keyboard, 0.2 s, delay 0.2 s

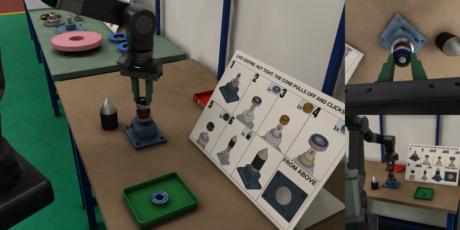R -85 460 863, 0 100 0, -94 0 35, 28. Base. Camera 595, 0 51 86, 100 0 0

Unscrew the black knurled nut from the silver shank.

> q24 x28
